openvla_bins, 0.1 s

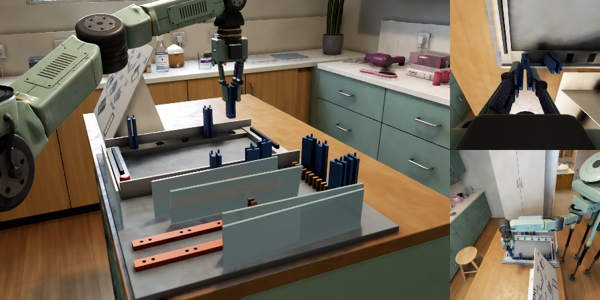R 15 -152 1106, 2 93 37, -93 16 -33, 18. Base. Camera 405, -3 -93 -37

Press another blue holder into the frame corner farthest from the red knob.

128 131 129 128 128 128 0 128 128 128
